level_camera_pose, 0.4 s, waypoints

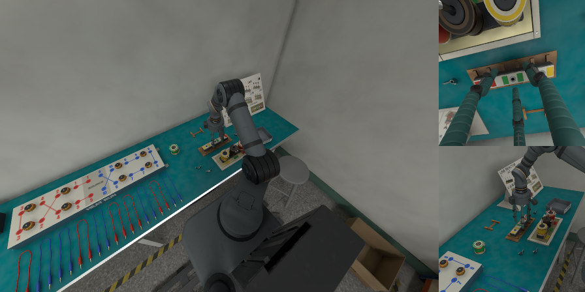R -23 777 645, 0 100 1, -42 0 -91, 68. Camera 828, 0 79 61, 100 0 0
R494694411500600501458500409068

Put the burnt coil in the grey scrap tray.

R501678407500600501458500409068
